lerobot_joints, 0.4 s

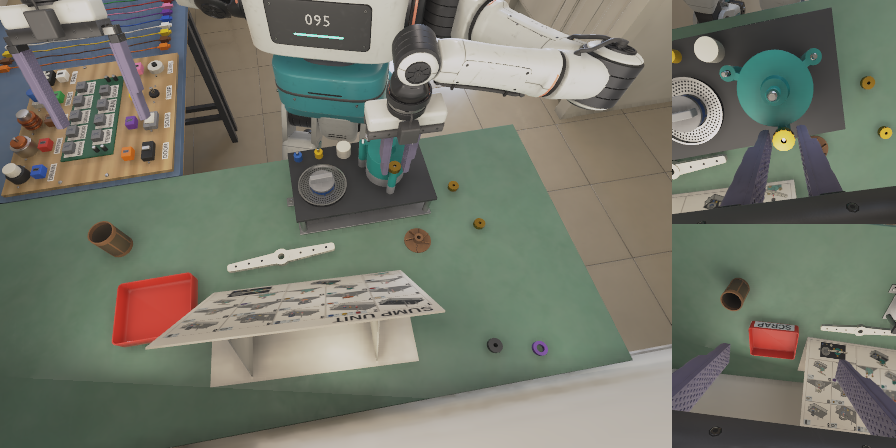R joints 151 75 -112 117 -72 90 -154, 418 -321 1124, 46 14 -88, -30 95 0, 128. L joints 100 51 -79 128 -73 101 -83, 330 186 971, 0 0 -100, -30 95 0, 32. Torso joints 304. Base. Camera 769 166 1572, -43 -11 -90, -18 98 -3
{"right_j1.pos": 150.9, "right_j2.pos": 75.1, "right_j3.pos": -111.7, "right_j4.pos": 116.7, "right_j5.pos": -71.8, "right_j6.pos": 90.5, "right_j7.pos": -154.4, "right_grip.pos": 100, "left_j1.pos": 100.0, "left_j2.pos": 51.0, "left_j3.pos": -79.1, "left_j4.pos": 128.0, "left_j5.pos": -73.2, "left_j6.pos": 100.9, "left_j7.pos": -83.2, "left_grip.pos": 25, "t1.pos": 304.1, "forward.pos": 0.0, "left.pos": 0.0, "turn_left.pos": 0.0}

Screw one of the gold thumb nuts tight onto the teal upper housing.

{"right_j1.pos": 150.9, "right_j2.pos": 75.1, "right_j3.pos": -111.7, "right_j4.pos": 116.6, "right_j5.pos": -71.7, "right_j6.pos": 90.5, "right_j7.pos": -154.5, "right_grip.pos": 100, "left_j1.pos": 103.8, "left_j2.pos": 51.5, "left_j3.pos": -83.0, "left_j4.pos": 128.1, "left_j5.pos": -72.3, "left_j6.pos": 98.5, "left_j7.pos": -34.0, "left_grip.pos": 25, "t1.pos": 303.6, "forward.pos": 0.2, "left.pos": 0.0, "turn_left.pos": 0.0}
